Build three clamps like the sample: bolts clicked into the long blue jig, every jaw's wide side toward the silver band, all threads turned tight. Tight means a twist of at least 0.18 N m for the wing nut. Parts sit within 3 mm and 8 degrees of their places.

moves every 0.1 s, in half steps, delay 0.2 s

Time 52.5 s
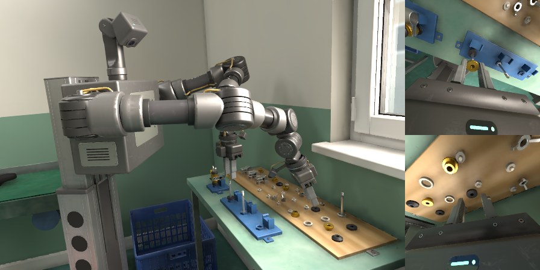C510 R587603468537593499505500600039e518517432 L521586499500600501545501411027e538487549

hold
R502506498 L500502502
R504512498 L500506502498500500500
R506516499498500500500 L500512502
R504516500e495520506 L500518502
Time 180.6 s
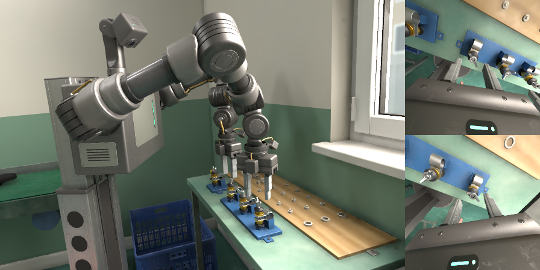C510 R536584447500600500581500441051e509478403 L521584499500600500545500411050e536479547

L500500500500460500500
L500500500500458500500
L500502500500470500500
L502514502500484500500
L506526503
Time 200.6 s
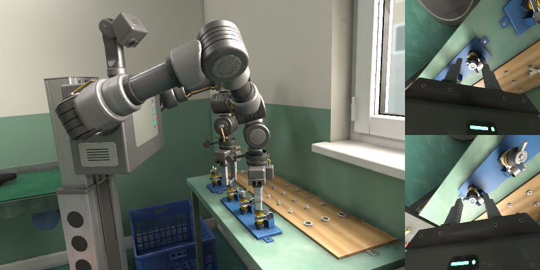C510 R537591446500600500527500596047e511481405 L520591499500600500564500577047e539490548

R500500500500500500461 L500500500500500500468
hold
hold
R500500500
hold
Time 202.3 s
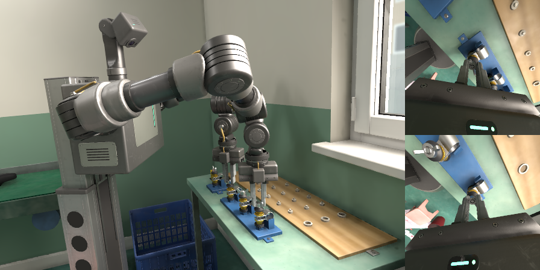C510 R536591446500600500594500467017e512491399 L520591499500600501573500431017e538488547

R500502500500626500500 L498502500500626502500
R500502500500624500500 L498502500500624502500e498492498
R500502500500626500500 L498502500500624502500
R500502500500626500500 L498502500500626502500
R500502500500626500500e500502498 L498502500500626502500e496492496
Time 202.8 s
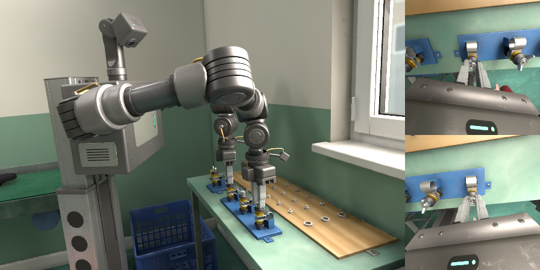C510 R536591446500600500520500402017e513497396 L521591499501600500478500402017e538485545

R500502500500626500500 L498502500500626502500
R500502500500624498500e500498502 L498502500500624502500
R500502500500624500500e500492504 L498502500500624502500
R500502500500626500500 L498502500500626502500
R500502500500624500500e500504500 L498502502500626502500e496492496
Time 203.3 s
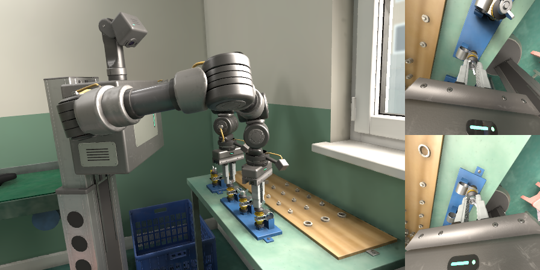C510 R536591446500600500425500434017e513497396 L521591499501600500405501470017e537483544

R500502500500624500500e500500500 L500502502500624502500
R500502500500624500500 L500502500502626502500
R500502500500624500500e500506498 L500502500502624500500
R500502500500624500500e500498502 L500502500500626500500
R500502500500626500500 L500502502500626500500
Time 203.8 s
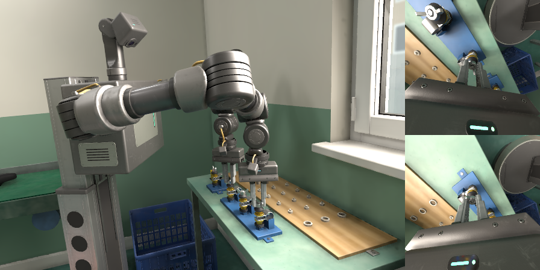C510 R536591446500600500405500531017e513498396 L520591499500600500426500567017e536481543

R500502500500624500500e502510500 L500502502500624500500e496492496
R500502500500620500500 L500502500502618500500
R500502500500592500500e502502504 L500502500502592500500
R500502500500556500530e500488504 L500502500502556500530
L500502500500524500500
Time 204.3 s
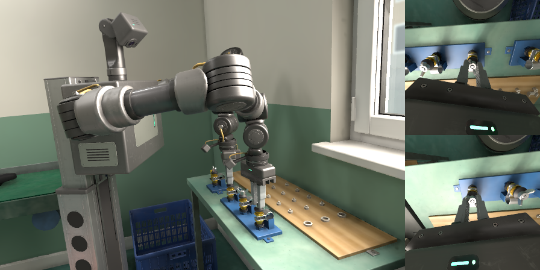C510 R536591446500600500476500597017e513499395 L520591499500600500518500598017e535479542

R500502500500498500500 L500502500500498500500
R502498500500454500500 L500500500500454500500
R500498500500412500500e499482506 L500498500500412500500e502502504
R500500500500386500500 L500498500500386500500
R500500500500376500500 L500500500500376500500
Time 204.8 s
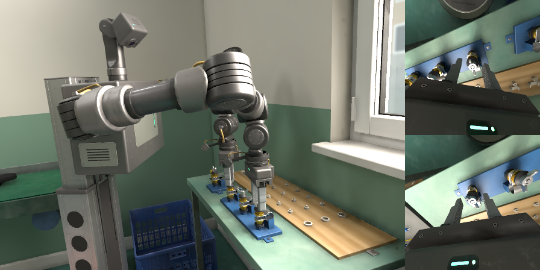C510 R537591446500600500474500597047e513496397 L520591499500600500516500599047e535480542

R500500500500376500500e499474510 L500500500500376500500e503508506
R500500500500374500500 L500500500500374500500
R500498500500376500500 L500500500500376500500
R498498500500374500500e499476512 L500500500500374500500e502508504
R500500500500376500500 L500500500500376498500
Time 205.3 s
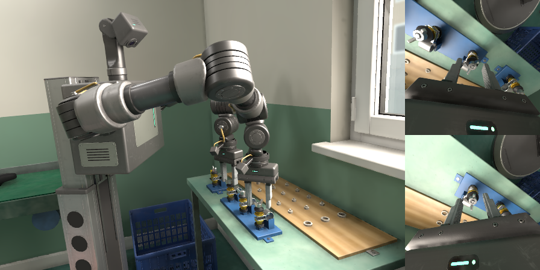C510 R536591446500600500402500518047e512491399 L520591499500600500418500557047e536482544

R500500500500376500500 L500500500500376498500
R500500500500376500500e497474514 L498500500500376500500
R500498500500374500500 L500500500500374500500
R500500502500376500500e499490508 L500500500500374500500e502506504
R500500500500376500500 L500500500500374498500
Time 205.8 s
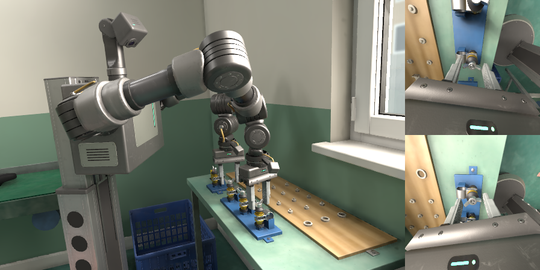C510 R536591446500600500427500432047e512485403 L520591499500600500405500468047e537484545

R498500498500376500500e500502496 L500500500500376498500
R498500498500374500500 L500500500500376500500
R498500502500374500500e500500500 L500500500500374500500e503506506
R500500502500376500500e500504498 L500500502500374500500
R500498502500376500500 L498498500500376500500
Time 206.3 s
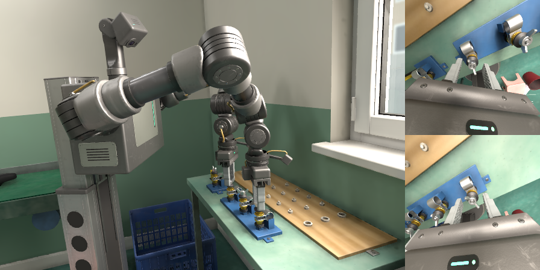C510 R536591446500600500522500403047e512484403 L520591499500600500480500402047e538486546

R500500498500374500500e500498500 L498498500500376500500
R500500498500376500500e500498500 L500500500500376500500
R500500500500376500500 L500500500500376500500
R500500500500376500500e500502498 L500500500500374500500e502506504
R500500500500374500500 L500500500500376500500
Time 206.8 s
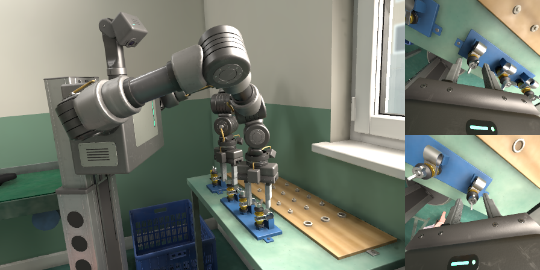C510 R536591446500600500598500479047e512484404 L520591499500600500581500441047e539489547

R500500500500376500500e501508494 L500500500500376500500
R500498500500376500500 L500500500500376500500
R500500500500376502500 L500500500500376500500e502508502
R500500500500380500500 L500500500500380500500
R500498500500410500500 L500500500500408500500
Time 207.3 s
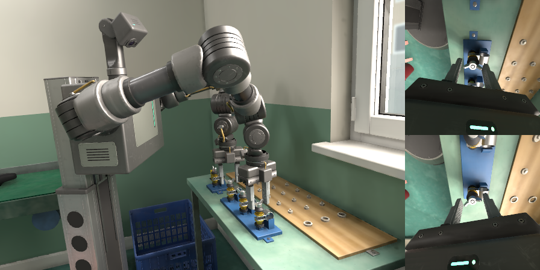C510 R536591446500600500575500567047e512483404 L520591499500600500595500530047e539491548

R500498502500444500500 L500500500500444500500
R500500500500474500500 L498500500500476500500
hold
L500500500500498500500
R500498500500502500460 L500500500500500500460
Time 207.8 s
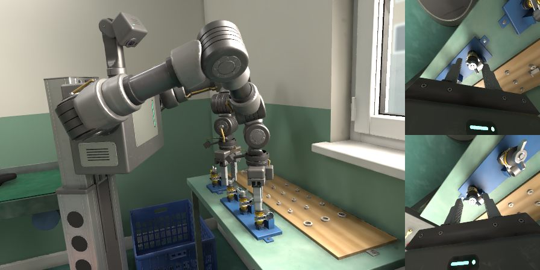C510 R536591446500600500527500596047e511481406 L520591499500600500565500576047e539492549

R500500500500502500460 L500500500500500500460
R500500500500500500460 L500500500500500500460
R500500500500500500460 L500500500500500500461
hold
hold
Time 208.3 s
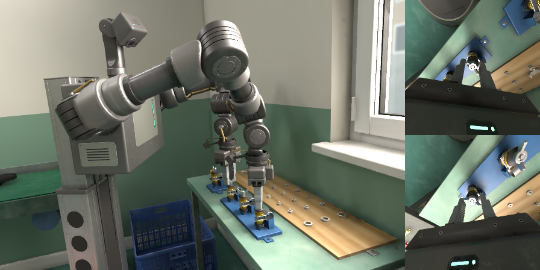C510 R537591446500600500527500596020e511481406 L520591499500600500564500577018e539492549

hold
hold
R500500500500546500500 L498500500500546500500e497492494
R498500500500592500500 L498500500500594500500
R498502500500620500500 L500502500500620500500
R500502500500624500500 L500502500500624500500e497490494
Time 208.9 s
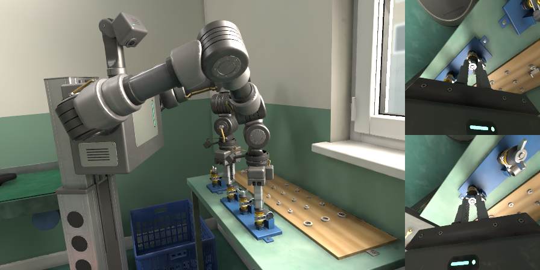C510 R536591446500600500545500590017e511483404 L520591499500600500577500564017e539491548

R500502500500624500500 L500502500500624500500
R500502500500624500500 L498502500500624500500
R500502500500624500500 L498502500500624500500
R500502500500624500500 L498502500500624500500e498494496
R500502500500624498500 L500502500500624500500
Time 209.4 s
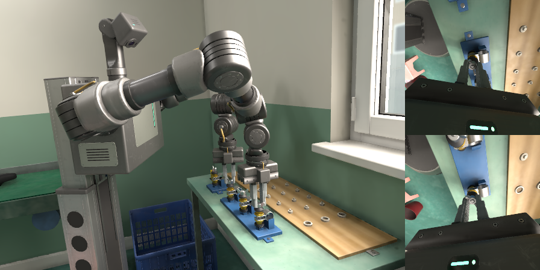C510 R536591446500600499600500508017e512489401 L520591499500600500594500466017e539489547

R500502500500624498500e501520486 L500502500500624502500e496490496
R500502500500626498500 L500502500502626502500
R500502500500624500500 L498502500500624500500
R502502500500624500500 L498502500500624500500
R502502500500624500500 L498502500500624500500e497492494
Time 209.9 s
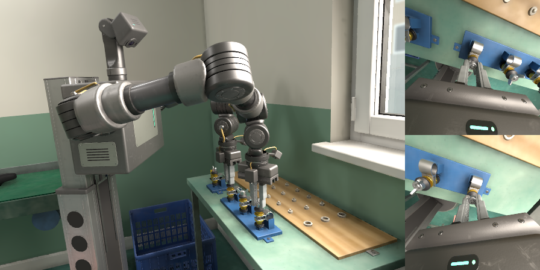C510 R536591446500600500557500418017e513495397 L521591499500600500519500402017e538487546

R502502500500624498500e501516494 L498502500500624502500
R500502500500626498500e500502500 L498502500500626502500
R500502500500626498500e500498502 L500502500500626502500
R500502500500626500500 L500502500500626502500
R502502500500624500500e500500500 L500502500500624500500
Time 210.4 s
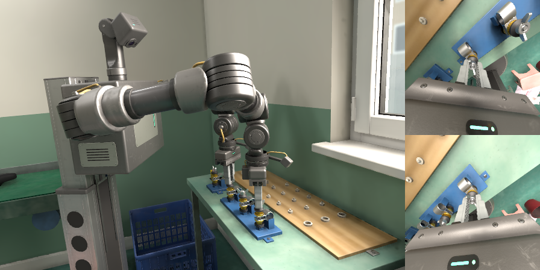C510 R536591446500600500458500409017e513497396 L520591499501600500425500434017e537484545

R502502500500624500500 L498502500500626500500
R500502500500626500500e500498502 L498502500500626500500e497490492
R500502500500624498500e500494502 L500502500500624502500
R500502500500626500500 L500502500500626502500
R500502500500624500500e500506498 L500502500500624500500
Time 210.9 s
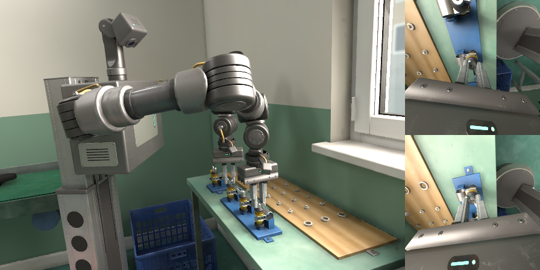C510 R536591447500600500400500490017e513497396 L520591499501600500405501532017e536482543

R500502498500624500500e500498502 L500502500500624500500
R500502498500624500500 L500502500500624500500
R500502500500624500500e500510498 L500502500500624500500e495490491
R500502500500620500500 L500502500500620500500
R500502500500592500500e502504504 L500502500502592500500
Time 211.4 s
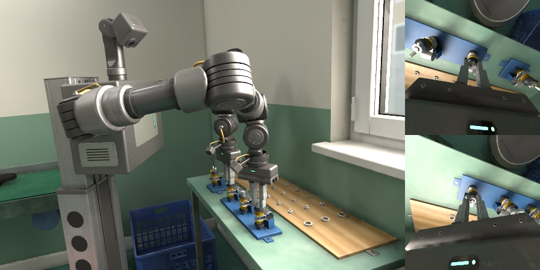C510 R536591446500600500441500580017e513499396 L520591499500600500479500598017e535480542

R500502500500556500530e500492502 L500502500500556500530
R500502500500524500500 L500502500500524500500
R500502500500502500500 L500502500500498500500
R502498500500478500500 L500500500500454500500
R500498500500456500500e499486506 L500498500500412500500
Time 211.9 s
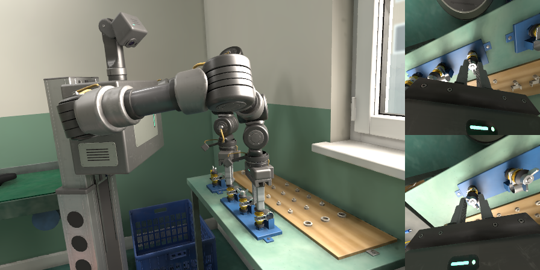C510 R536592446500600500492500600042e513498396 L520592499500600500534500594032e535479541

R500498500500442500500 L500498500500384500500
R498500500500438500500 L500500500500376500500e504508504
R500500500500438500500 L500500500500374500500
R500500500500438500500 L500500500500374500500
R500500500500436500500 L498500500500374500500e504508504
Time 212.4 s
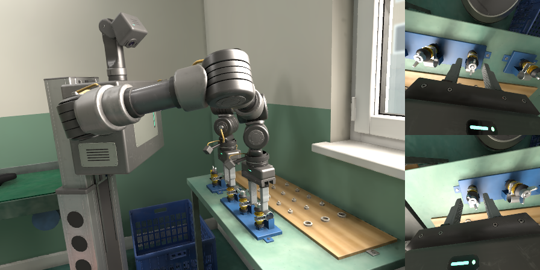C510 R536592446500600500455500589047e513496397 L520591499500600500457500590047e536481543

R500500500500438500500 L500500500500376500500
R500498500500438500500e499484508 L500500500500376498500
R500500500500438500500 L500500500500376498500
R500498500500436500500 L498500500500374500500e502506504
R498500500500436500500 L500500500500374500500
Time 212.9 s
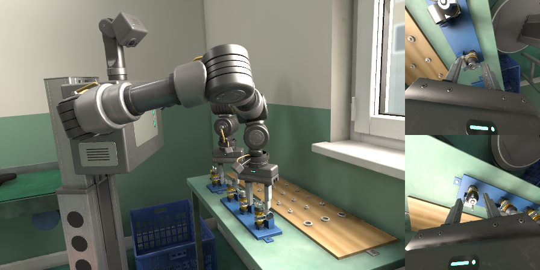C510 R536591446500600500416500554047e512493398 L520591499500600500400500509047e537484544

R500500500500438500500 L500500500500376500500
R500500500500438500500 L500500500500374500500
R500500500500438500500e499484510 L500500500500374498500e504506504
R500500500500438500500 L500500500500376498500
R500498500500436500500 L498498500500374500500
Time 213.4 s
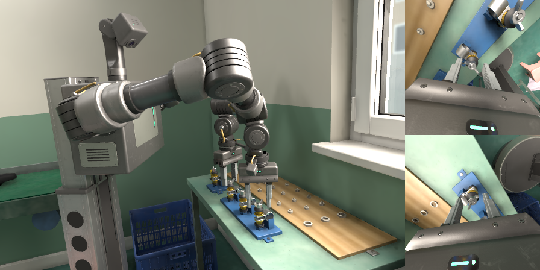C510 R536591446500600500400500505047e512490399 L520591499500600500442500418047e538486546

R498498500500438500500 L498500500500376500500e502506502
R500498500500438500500 L500500500500376500500
R500500500500438500500 L500500500500376500500
R500500500500438500500 L500498500500376500500
R500500502500438500500e499484510 L500500500500374500500e502506502
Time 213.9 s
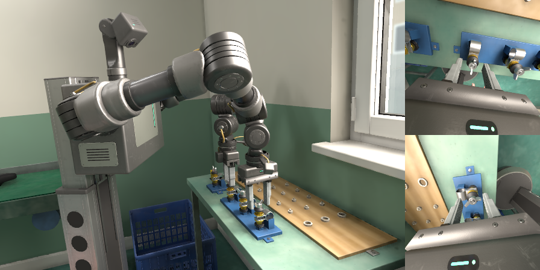C510 R536591446500600500411500453047e512487401 L520591499500600500541500409047e538488547

R500500500500436500500 L500500500500374500500
R498500500500436500500 L500500500500374500500
R498500500500438500500e498496498 L500500500500376500500
R500500500500442500500e500506496 L500500500500376500500
R500500500500454500500 L500500500500374500500
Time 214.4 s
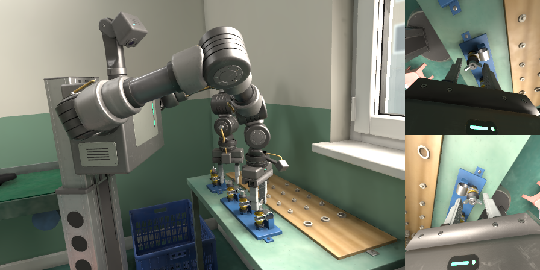C510 R536591446500600500447500415047e512485403 L520591499500600500599500490047e539490548

R500500500500470500500 L500500500500380500500e500504500
R500498500500482500500 L500500500500410500500
R500498500500486500500 L500498500500446500500
L498498500500476500500
R500500500500496500500
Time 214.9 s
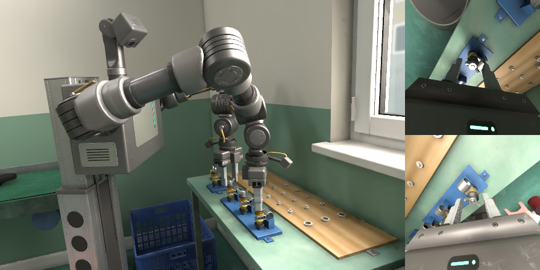C510 R536591447500600500475500403047e512485403 L521591499500600500569500572047e539491548

hold
R500500500500500500460 L500500500500500500460
R498500500500500500460 L500500500500500500460
R498500500500500500460 L500500500500500500460
L500500500500500500470
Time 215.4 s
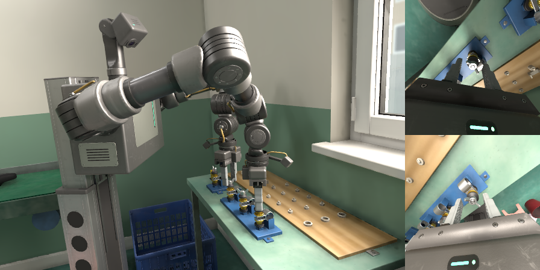C510 R536591446500600500478500403047e512485403 L520591499500600500564500577037e539491548

R500500500500500500469
hold
hold
hold
hold
hold
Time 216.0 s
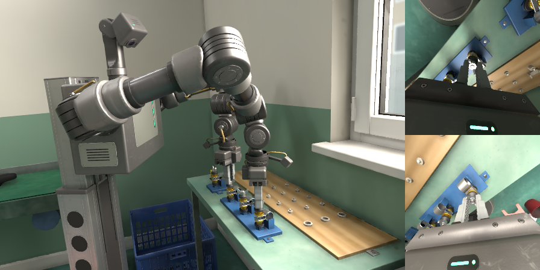C510 R536591446500600500478500402017e512485403 L520591499500600500564500577017e539491548

R500500500500540500500 L500500500500542500500
R500500500500580500500 L500502500500584500500
R500502500500604498500 L500502500500608500500e498494496
R500502500500604498500 L500502500500610500500
R500502500500606500500 L500502500500612500500
R502502500500606500500e501518488 L500502500500612500500e497490494
